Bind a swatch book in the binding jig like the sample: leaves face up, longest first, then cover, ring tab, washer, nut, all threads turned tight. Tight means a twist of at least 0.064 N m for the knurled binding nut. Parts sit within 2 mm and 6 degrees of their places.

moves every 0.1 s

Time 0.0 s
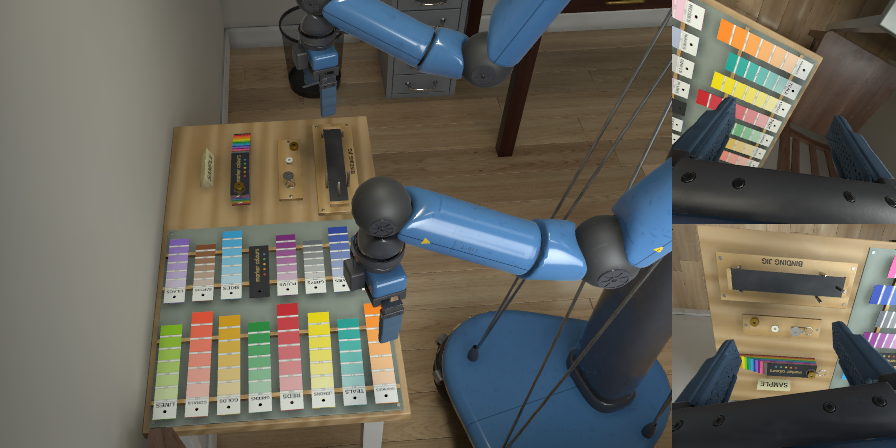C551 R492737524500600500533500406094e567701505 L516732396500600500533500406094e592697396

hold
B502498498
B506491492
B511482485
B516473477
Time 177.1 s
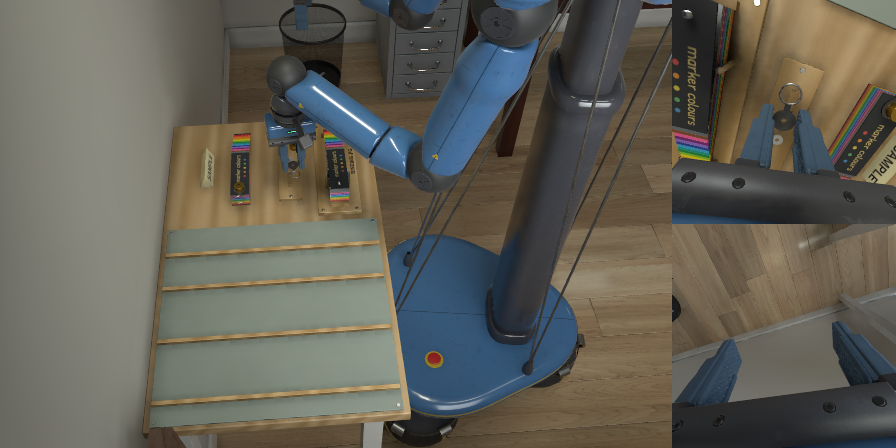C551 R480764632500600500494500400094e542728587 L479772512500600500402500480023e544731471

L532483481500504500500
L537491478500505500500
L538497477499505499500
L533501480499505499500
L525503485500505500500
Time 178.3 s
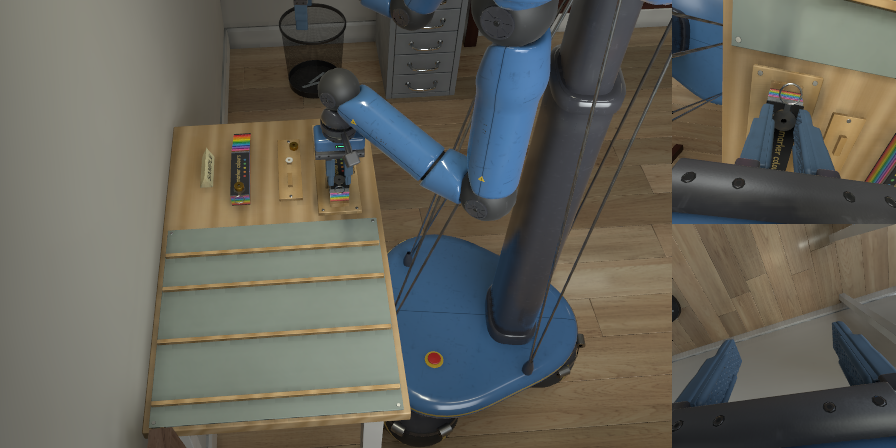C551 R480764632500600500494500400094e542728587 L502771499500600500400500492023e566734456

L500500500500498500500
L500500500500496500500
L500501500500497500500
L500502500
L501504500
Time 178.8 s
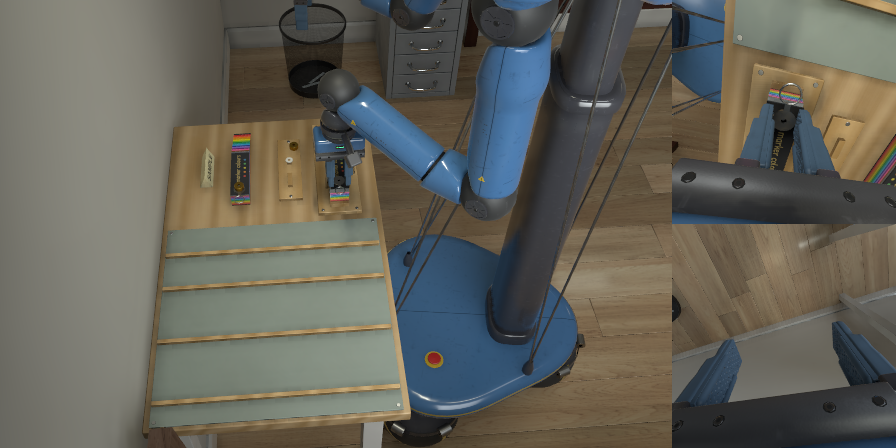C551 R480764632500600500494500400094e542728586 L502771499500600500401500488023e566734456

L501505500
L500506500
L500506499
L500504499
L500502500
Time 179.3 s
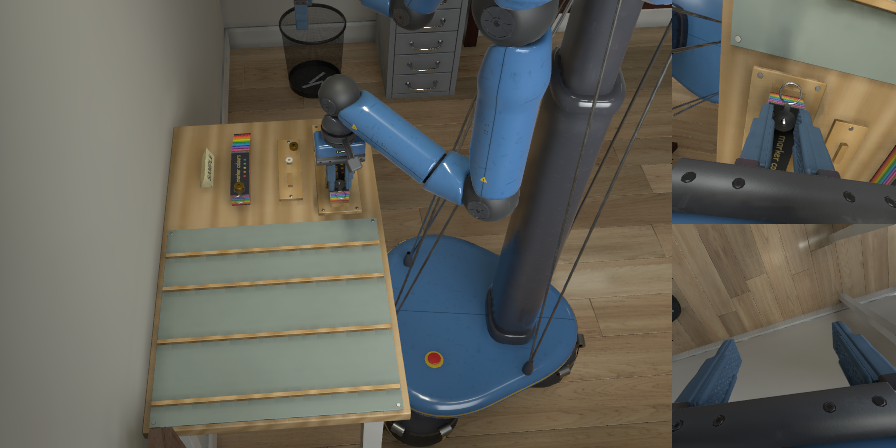C551 R480764632500600500494500400094e542728586 L502774499500600500401500488023e567734456

hold
hold
L500501500500500500510
L500501500500500500508
hold
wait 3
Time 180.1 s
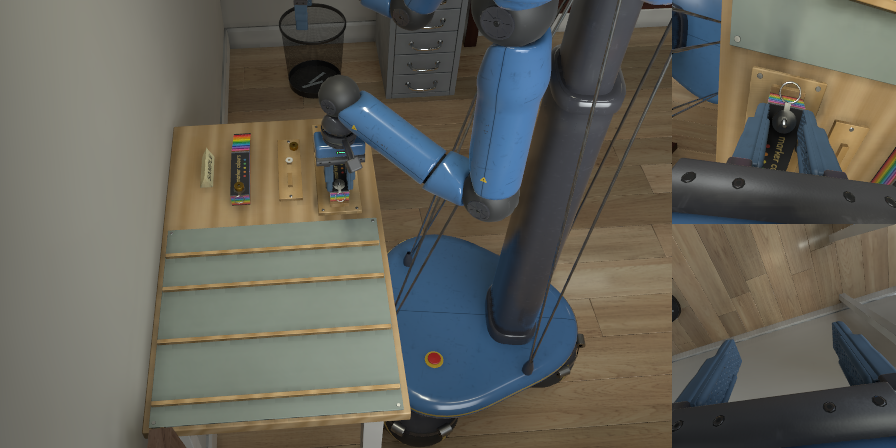C551 R480764632500600500494500400094e542728586 L502774499500600500401500488031e567734456

hold
hold
L500492500
L498486502
L490490511500501500500
L480496521500502500494
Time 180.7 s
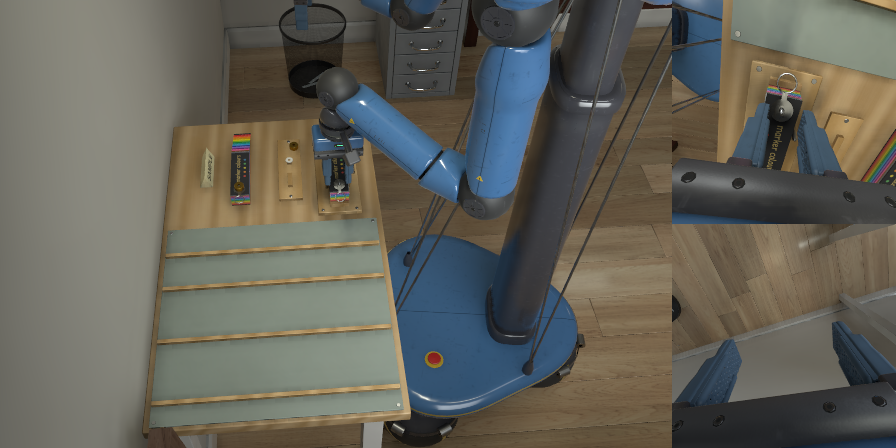C551 R480764632500600500494500400094e542728587 L500771501500600500401500489031e564734458

L472500529
L467503534500501499500
L466505536500501500500
L467506535500501501500
L472510529
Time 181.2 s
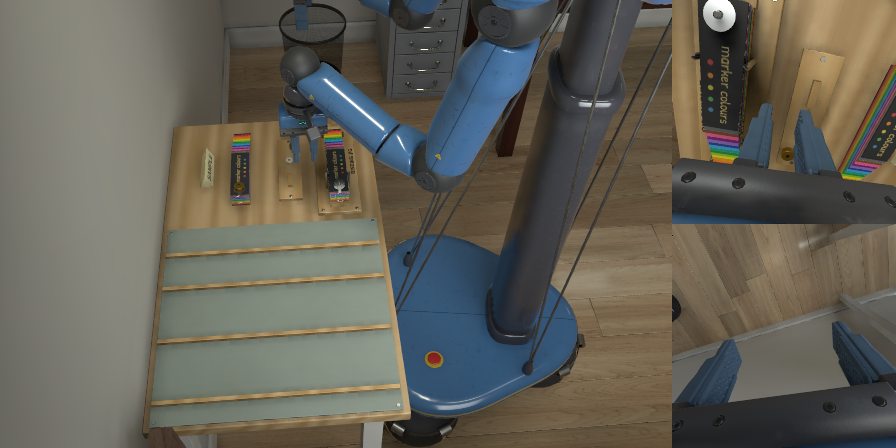C551 R480764632500600500494500400094e542728586 L482773519500600499400500491025e544731472

L478514522501501500500
L486514515
L492510509
L497505504
hold
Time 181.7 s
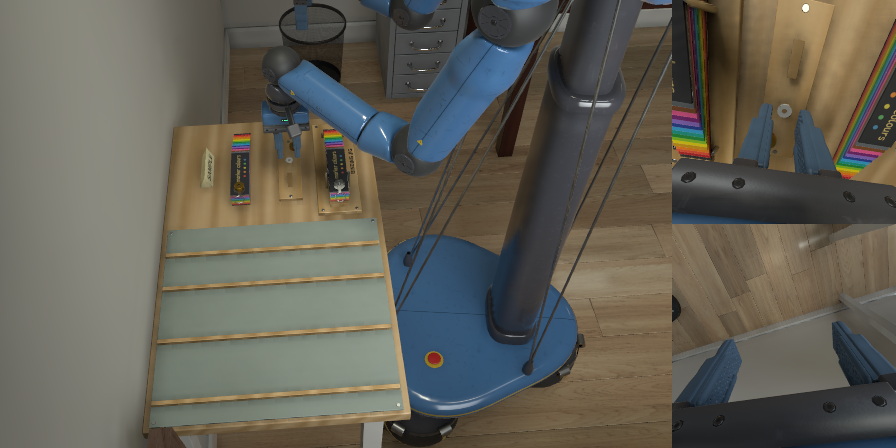C551 R480764632500600500494500400094e542728586 L475779526501600500400501492025e537729478

L500500499
hold
hold
hold
L501504501
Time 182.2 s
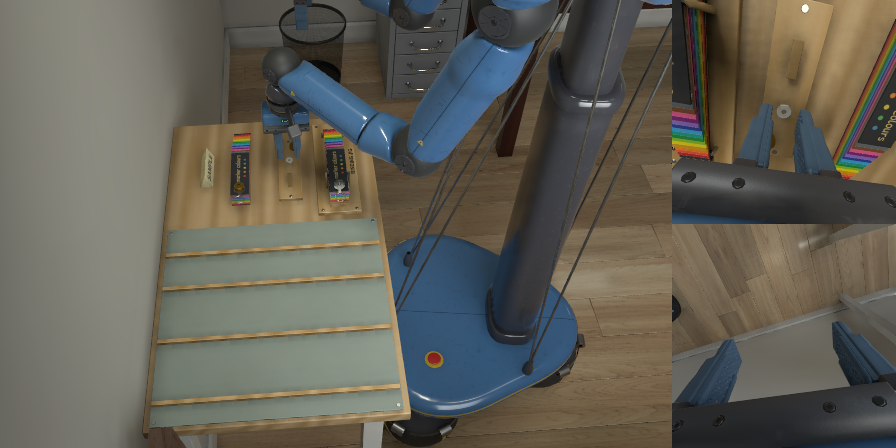C551 R480764632500600500494500400094e542728586 L475779526500600500400500492025e537729478

L501509501
L500510500
L500509499
L500506500
L500503500
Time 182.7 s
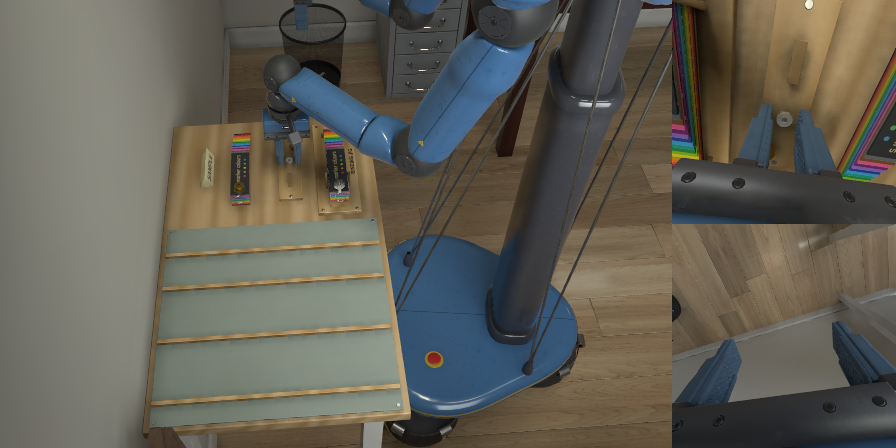C551 R480764632500600500494500400094e542728587 L475784526500600500400500492025e538729478

hold
hold
L500500500500500500487
hold
hold
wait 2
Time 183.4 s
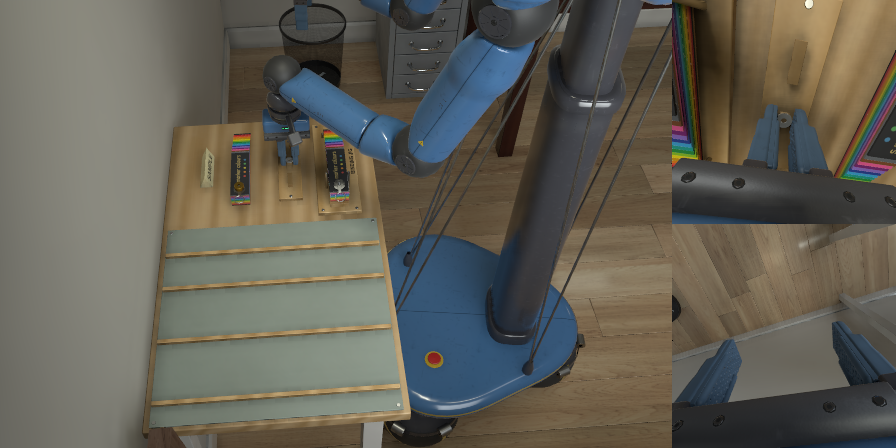C551 R480764632500600500494500400094e542728586 L475784526500600500400500492015e538729478

hold
hold
L501500500500500500496
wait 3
L500491499
L502481498
L507473493
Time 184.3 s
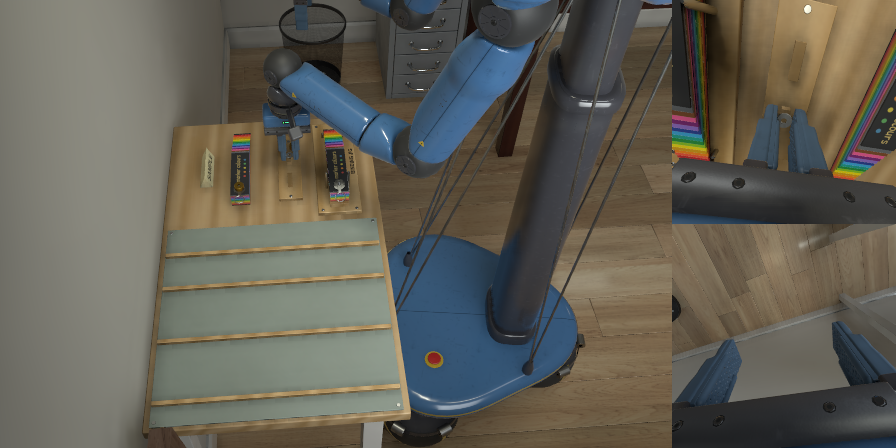C551 R480764632500600500494500400094e542728587 L475778525500600500400500492015e538729477

L514470485
L524477474
L533487465
L537494461
L537498461
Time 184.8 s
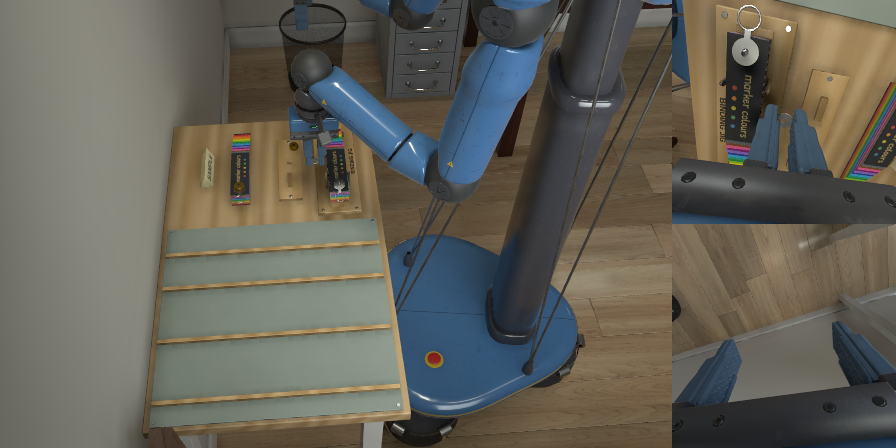C551 R480764632500600500494500400094e542728587 L492769509500600500400500492015e552733466

L532501467
L525503475
L516504483
L509504491
L504502496
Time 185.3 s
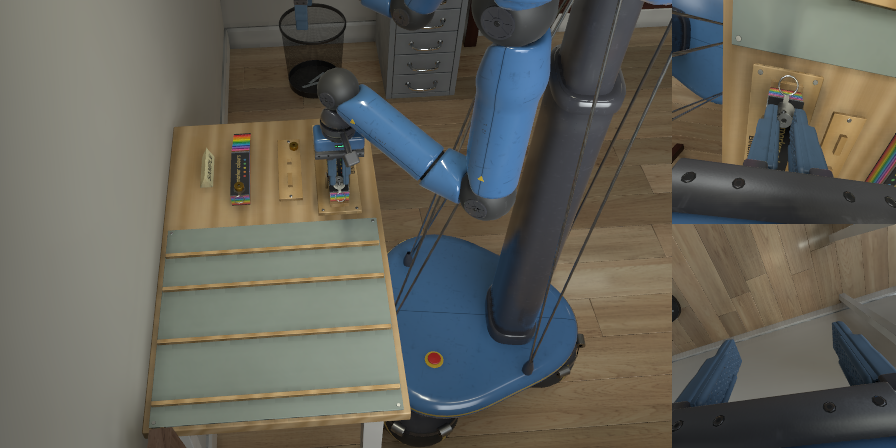C551 R480764632500600500494500400094e542728587 L502771499500600500400500492015e566734457

hold
hold
hold
L500502500
L499503501
L499504500
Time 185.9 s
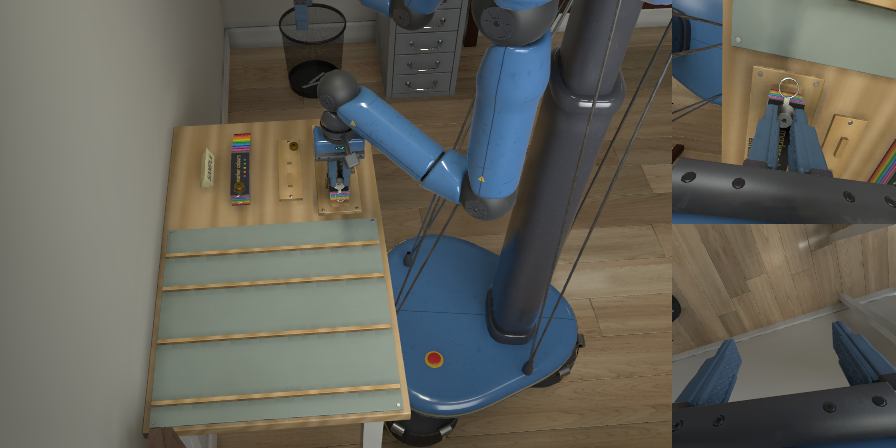C551 R480764632500600500494500400094e542728587 L502772499501600500400500492015e566734456

L500505500
L501505500
L501504500
hold
L500501500
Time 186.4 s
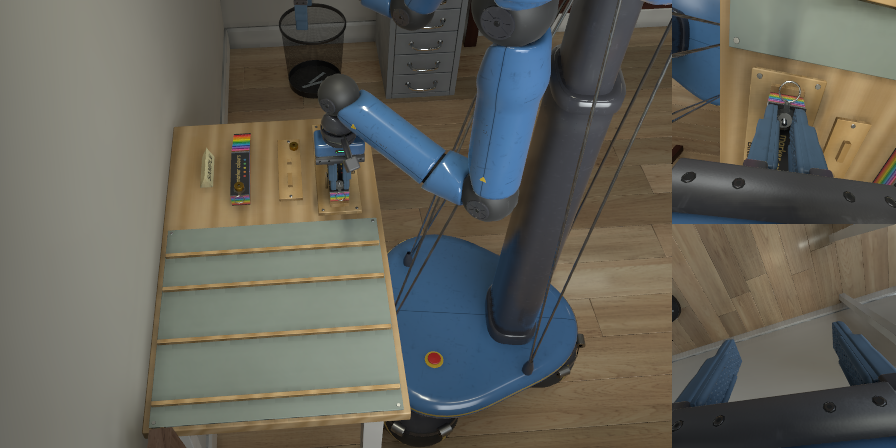C551 R480764632500600500494500400094e542728586 L502774499500600500400500492015e567734456

hold
hold
L500500500500500500516
hold
hold
hold
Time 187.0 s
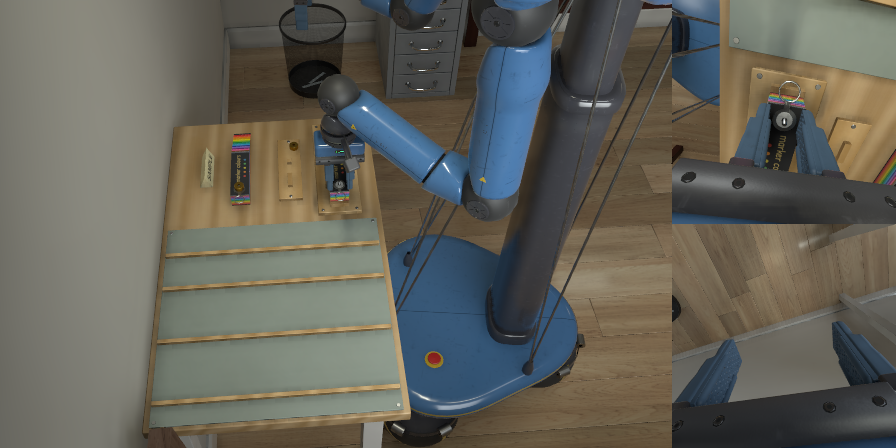C551 R480764632500600500494500400094e542728586 L502774499501600500400501492031e567734456

hold
hold
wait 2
L500492500
L498486503500499500500
L491490514500491500500
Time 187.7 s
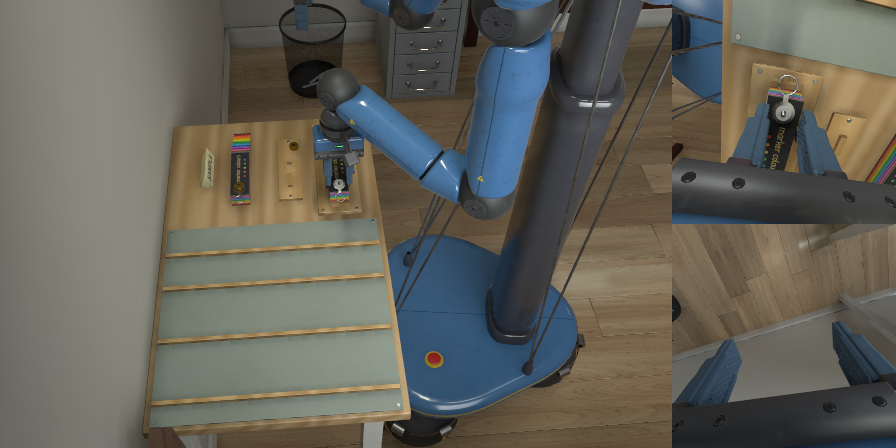C551 R480764632500600500494500400094e542728587 L501770500500600500401500489031e565734457

L484498526500481500500
L479502534500471500500
L477502537500464500500
L477502537500461500500
L477503537500460501500
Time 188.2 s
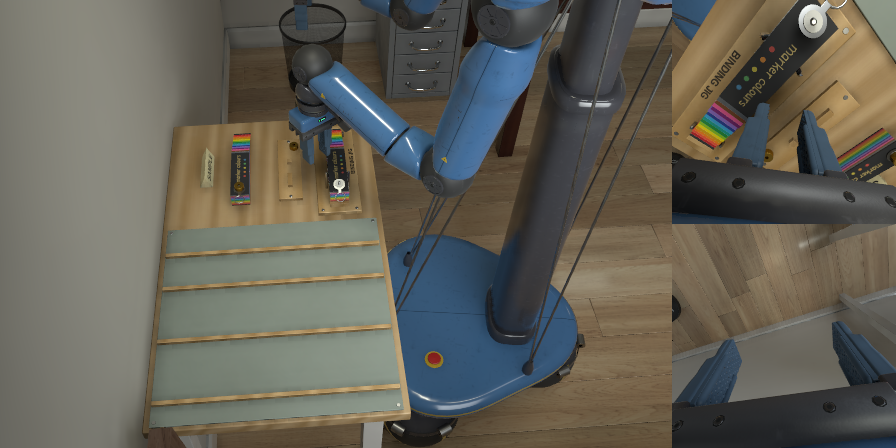C551 R480764632500600500494500400094e542728586 L489772519501600499426500433031e550733469

L477504537500460501500
L478505535501460500500
L481510531501460501500
L484515526501461501500
L489515518501468500500
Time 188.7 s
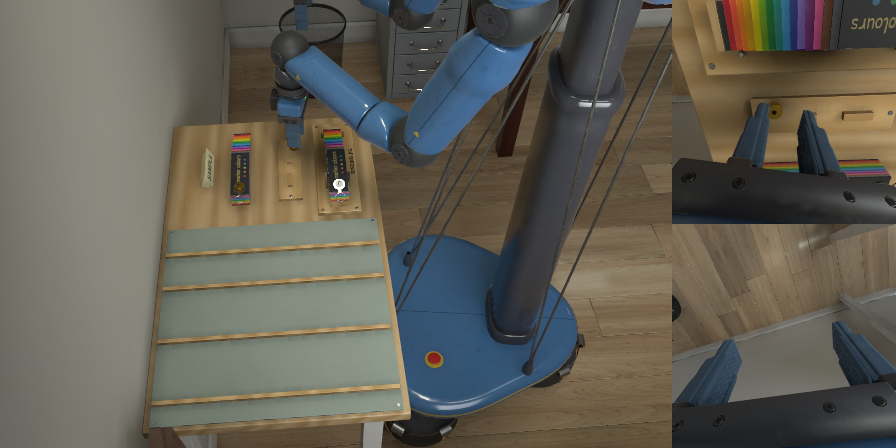C551 R480764632500600500494500400094e542728586 L478777536500600500492500400031e537727482

L494511510501477500500
L498506504500487501500
hold
hold
L500500499
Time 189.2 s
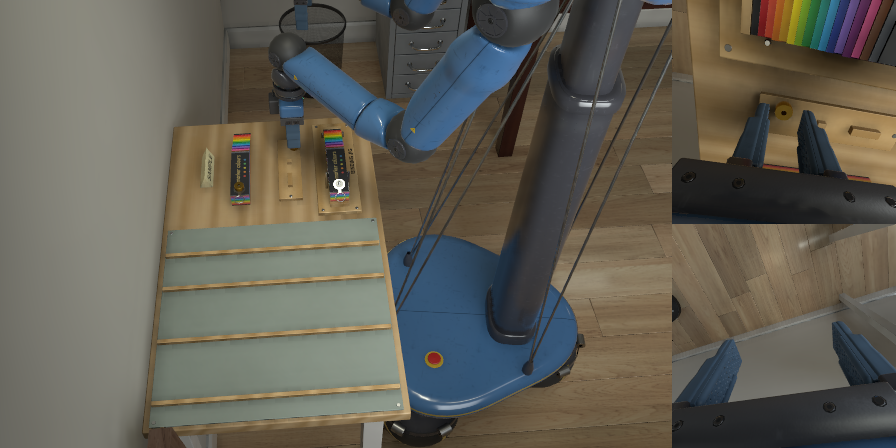C551 R480764632500600500494500400094e542728586 L477780538500600499508499400031e535726484

hold
hold
L500504500
L501508500
L501509500
L500509500
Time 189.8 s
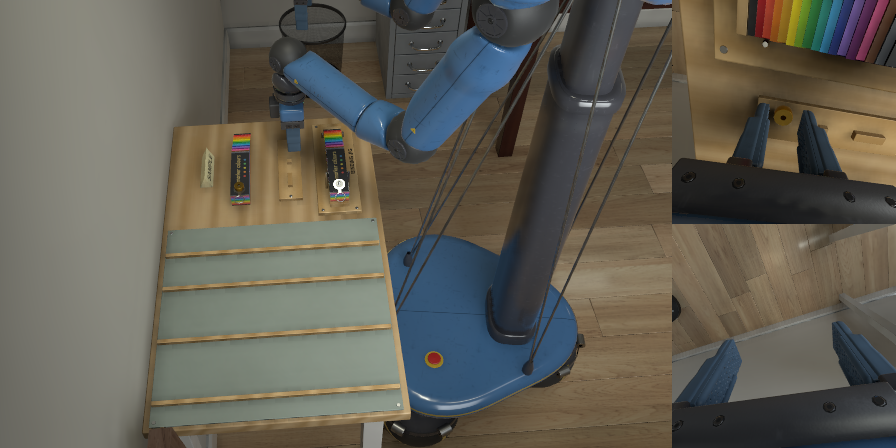C551 R480764632500600500494500400094e542728587 L477783538500600499508499400031e535726484

L500506500
L500503499
hold
L500500500
L500500500500500500484
hold
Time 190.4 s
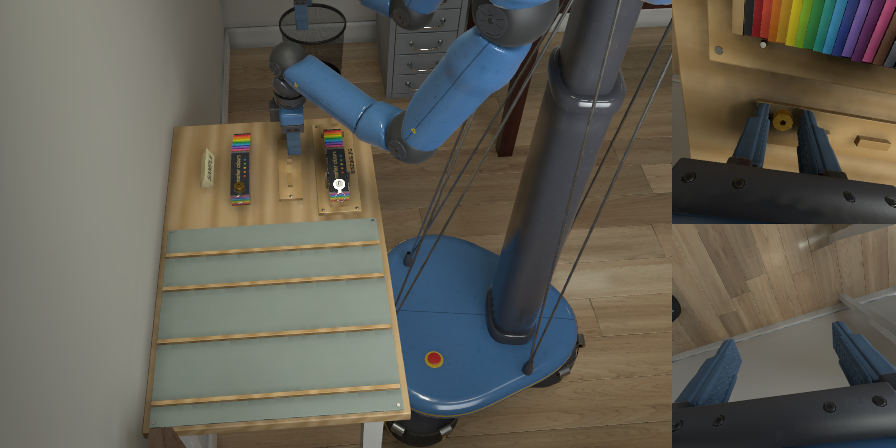C551 R480764632500600500494500400094e542728587 L477785538500600499508499400031e535726484

hold
hold
hold
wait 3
L501491500
L502482498501498500500
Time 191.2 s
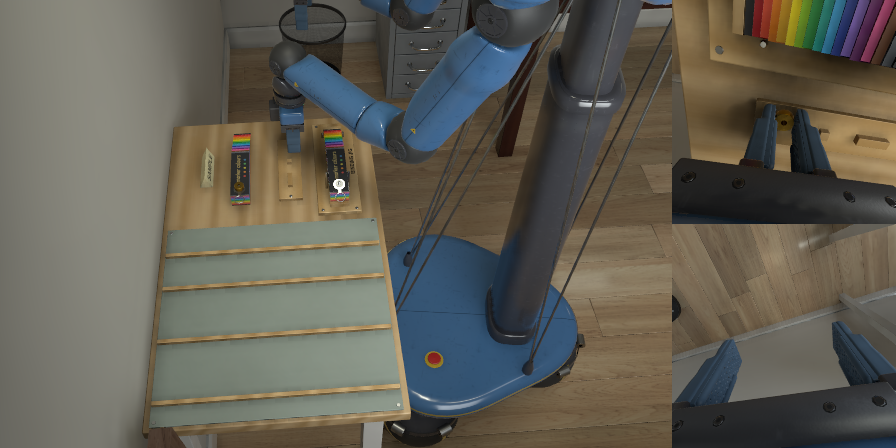C551 R480764632500600500494500400094e542728586 L477783538500600500508500400019e535727484

L506474491500489500500
L511471483500478500500
L515476476500466499500
L518483471500457499500
L520491468500454500500
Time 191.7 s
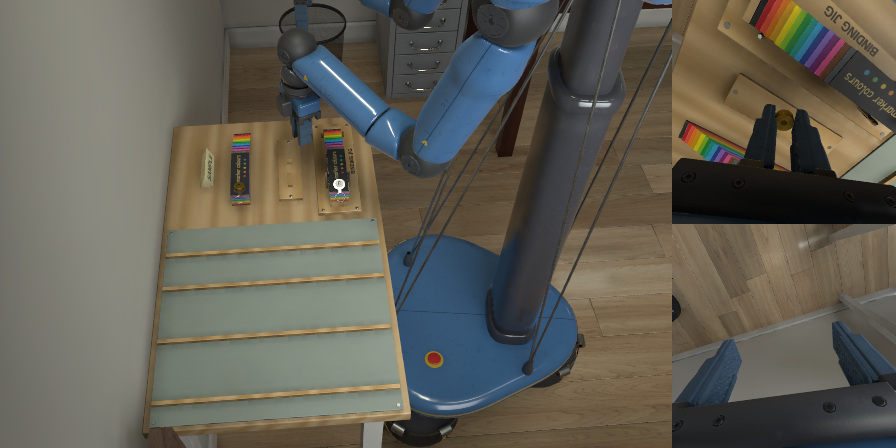C551 R480764632500600500494500400094e542728587 L483770528500600500555500416019e542730476

L521497467499454500500
L521500467499454499500
L521500467500453500500
L520500469500453500500
L517501473500455500500
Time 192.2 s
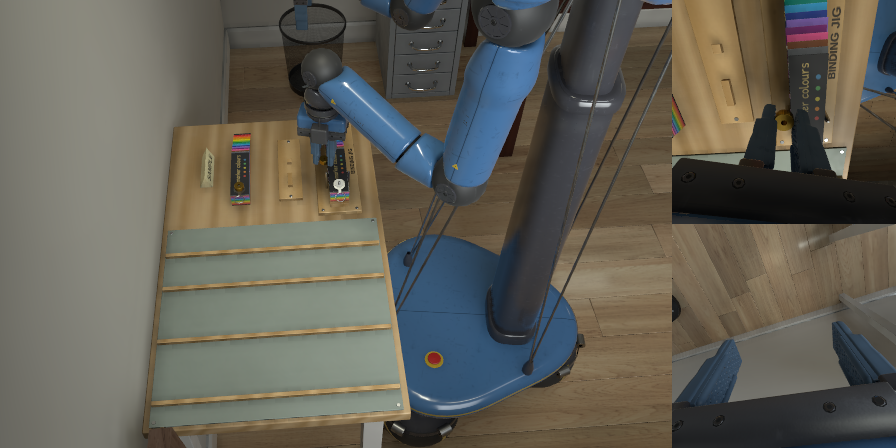C551 R480764632500600500494500400094e542728587 L495769510500600500600500491019e556734463

L512501481500463500500
L507501488499473500500
L503501495499485500500
hold
hold
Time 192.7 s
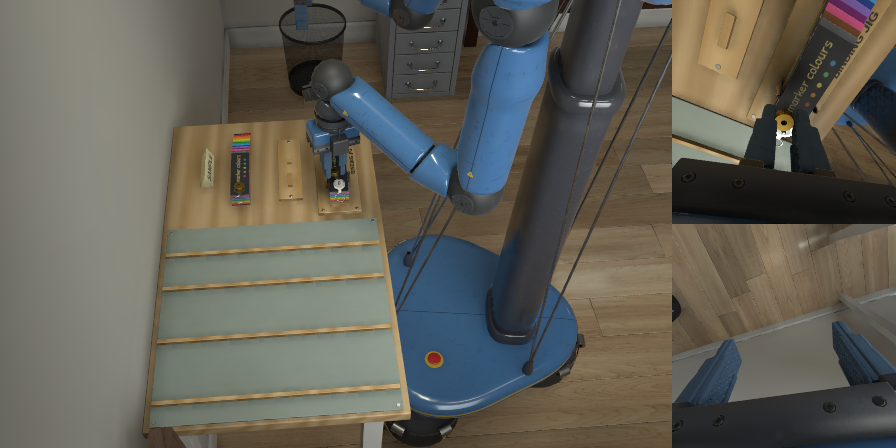C551 R480764632500600500494500400094e542728587 L499770504500600500594500534019e561734459

hold
L503499495
L505499491
L506500490
L505500491
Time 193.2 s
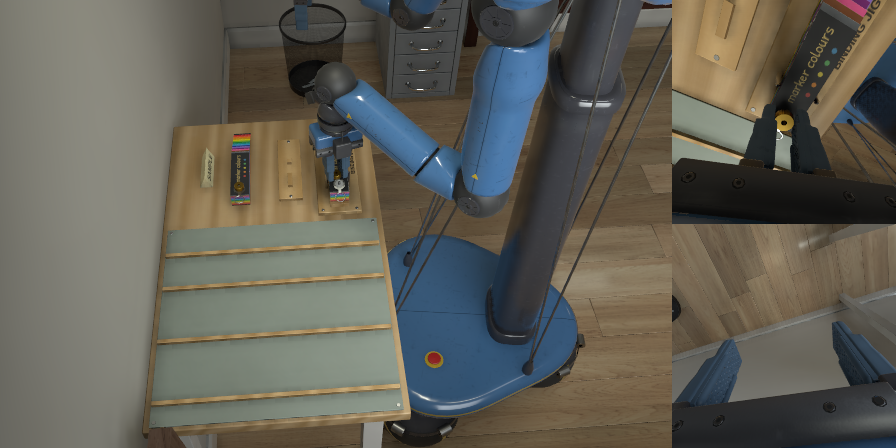C551 R480764632500600500494500400094e542728587 L501770501500600500594500533019e564734458

L503500494
L502500497
hold
L500500499
hold
hold
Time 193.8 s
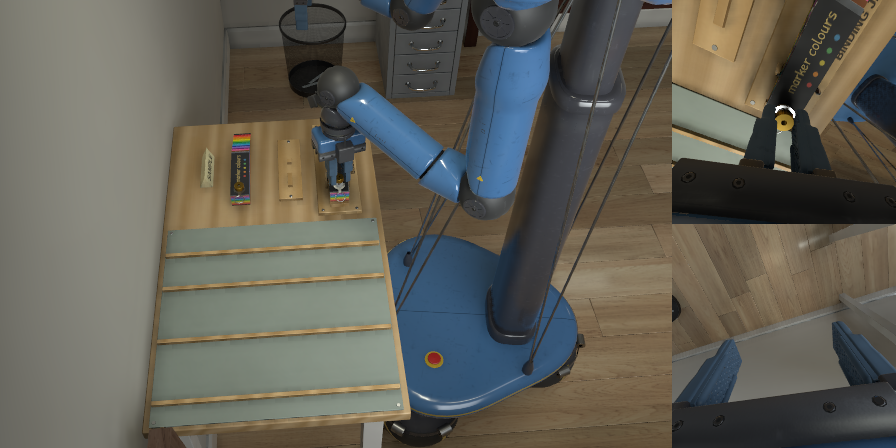C551 R480764632500600500494500400094e542728587 L502770499500600500594500533019e565734457

hold
L501501500
L501503500
L500504500
L500504500
L500503500
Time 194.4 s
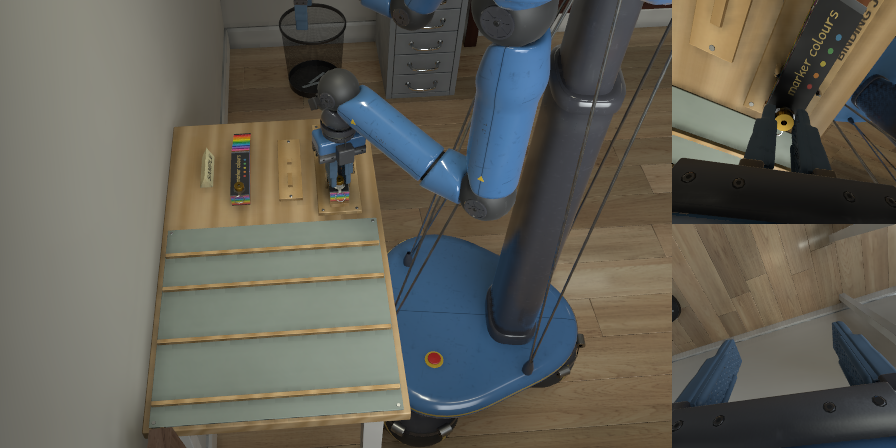C551 R480764632500600500494500400094e542728587 L502772499500600499594500533019e566734456

L500502500
hold
hold
hold
L501500500500523500492
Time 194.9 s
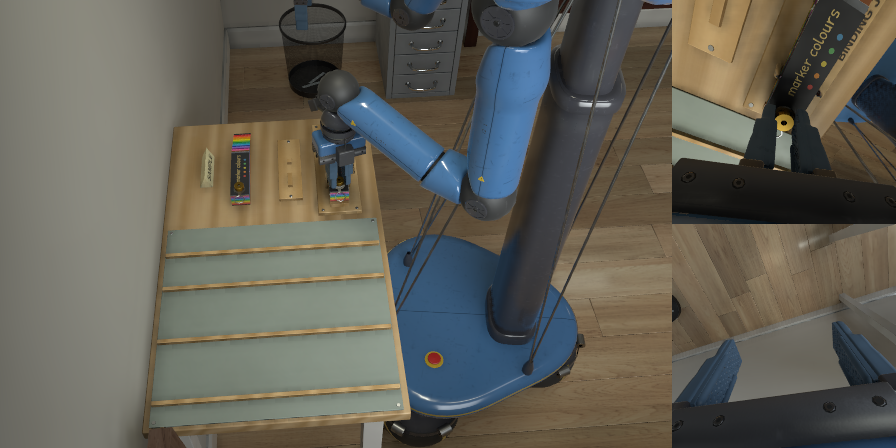C551 R480764632500600500494500400094e542728586 L502772499500600500594500533019e566734456

L501500500500546500500
L500500500500553499500
L500500500500553499500
L500500500500554500500
L500500500500554500500
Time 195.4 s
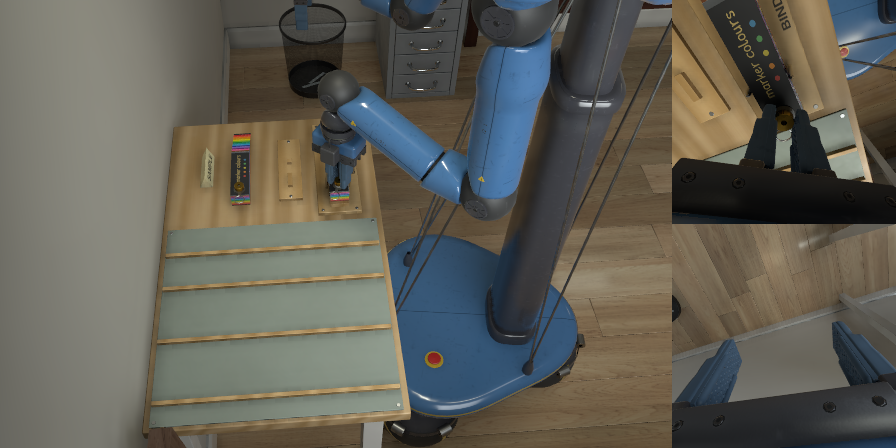C551 R480764632500600500494500400094e542728586 L502772499500600500581500441019e566734456

L500500500500553499500
L500500500500553499500
L500500500500554500500
L500500500500554500500
L500500501500554500500
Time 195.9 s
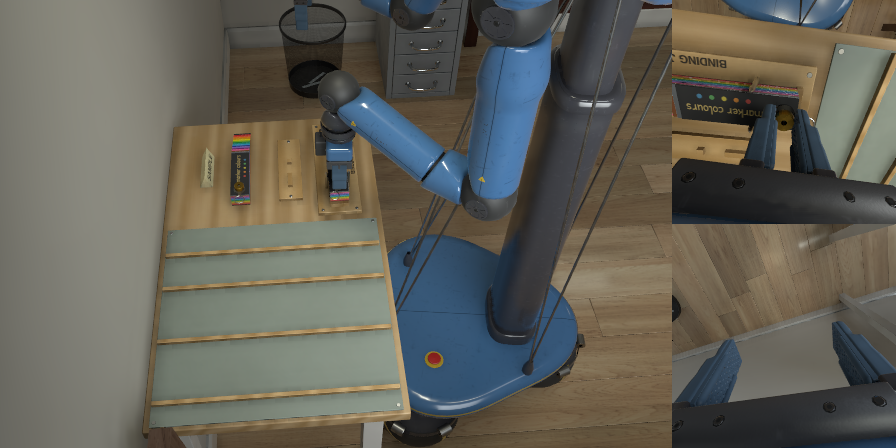C551 R480764632500600500494500400094e542728586 L502772499500600500491500400019e566734456

L500500501500554500500
L500500500500554500500
L500500500500554500500
L500500500499554500500
L500500500499553500500
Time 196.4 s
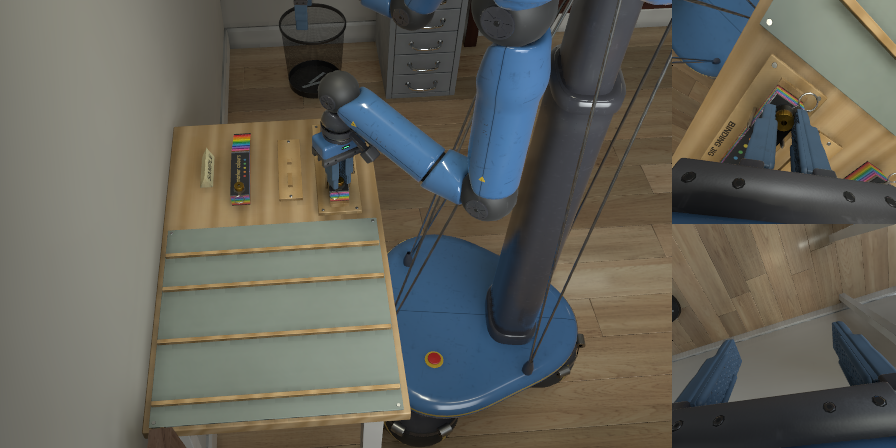C551 R480764632500600500494500400094e542728586 L502772499500600500409500458019e566734456

L500500500500553500500
L500500500500554500500
L501500500500554500500
L501500500500554500500
L500500500500554500500
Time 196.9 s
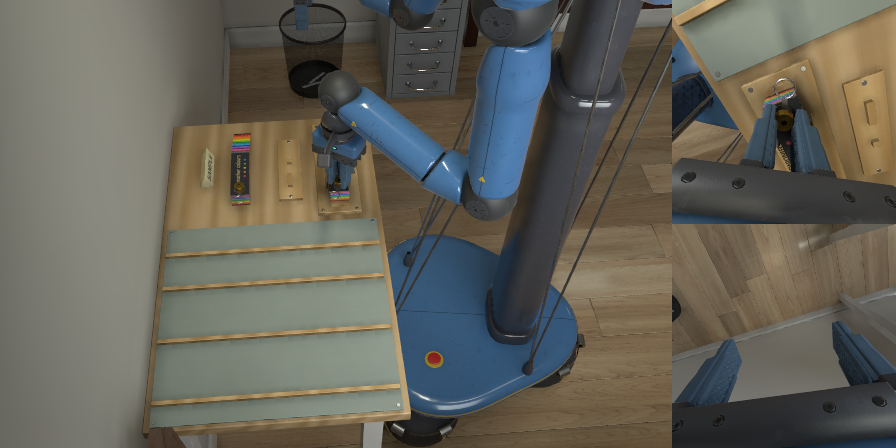C551 R480764632500600500494500400094e542728587 L502772499500600500417500556019e566734456

L500500500500554499500
L500499500499553500500
L500499500500554500500
L501500500500554500500
L501500500500550500500
